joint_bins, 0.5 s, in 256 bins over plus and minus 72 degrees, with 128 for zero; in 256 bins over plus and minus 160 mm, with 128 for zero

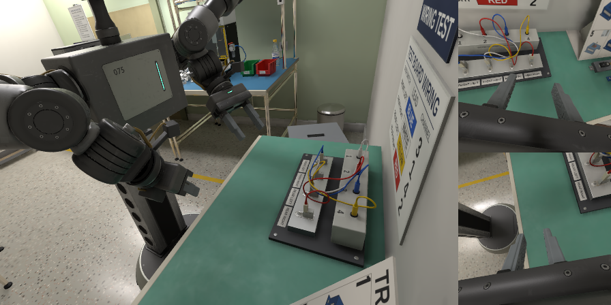R joints 119 51 -125 117 -39 27 -113, 464 -217 988, -5 57 -82, 100 9 0, 30. L joints 123 -1 -112 124 -67 -28 19, 516 -8 1036, 68 -20 -70, -28 -96 1, 60. Torso joints 698. Base. Camera 799 -474 1309, -53 67 -52, 83 53 -15

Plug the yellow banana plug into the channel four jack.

done
